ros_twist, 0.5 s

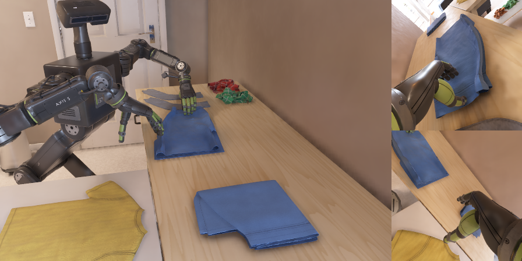R 401 -289 985, 1 -1 -100, 65 76 0, 96, tips 15 -12 123, 21 106 124, 4 106 125, -13 107 122, -28 104 102. L 296 377 810, 1 -4 -100, -51 86 -5, 62, tips 15 -8 124, 21 -86 125, 4 -85 125, -13 -86 122, -28 -88 109. Base. Camera 877 -1128 1423, -30 86 -41, 95 32 -2

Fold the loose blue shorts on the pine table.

right_twist: {linear: {x: 0.000, y: 0.000, z: 0.000}, angular: {x: 0.00, y: 0.00, z: 0.00}}
right_gripper: {position: 0.096}
right_thumb: {thumb_x: 0.000, thumb_y: 0.000, thumb_z: 0.000}
right_index: {index_x: 0.000, index_y: 0.000, index_z: 0.000}
right_middle: {middle_x: 0.000, middle_y: 0.000, middle_z: 0.000}
right_ring: {ring_x: 0.000, ring_y: 0.000, ring_z: 0.000}
right_little: {little_x: 0.000, little_y: 0.000, little_z: 0.000}
left_twist: {linear: {x: 0.000, y: -0.001, z: -0.013}, angular: {x: 0.00, y: 0.00, z: 0.00}}
left_gripper: {position: 0.063}
left_thumb: {thumb_x: 0.000, thumb_y: 0.000, thumb_z: 0.000}
left_index: {index_x: 0.000, index_y: 0.000, index_z: 0.000}
left_middle: {middle_x: 0.000, middle_y: 0.000, middle_z: 0.000}
left_ring: {ring_x: 0.000, ring_y: 0.000, ring_z: 0.000}
left_little: {little_x: 0.000, little_y: 0.000, little_z: 0.000}
cmd_vel: {linear: {x: 0.000, y: 0.000}, angular: {z: 0.000}}
